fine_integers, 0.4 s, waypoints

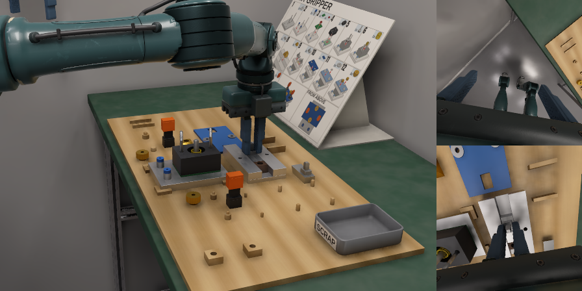R 554 -363 47, 0 0 -100, 82 -57 0, 13. L 489 169 255, 0 0 -100, 0 -100 0, 110. Base. Camera -305 -877 484, 75 52 -40, 57 -82 1
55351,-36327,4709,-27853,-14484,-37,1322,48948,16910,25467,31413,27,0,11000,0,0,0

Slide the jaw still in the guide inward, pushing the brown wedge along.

53655,-38578,4758,-27853,-14496,-77,355,48946,16924,25465,31415,29,3,11000,-45,-17,-4
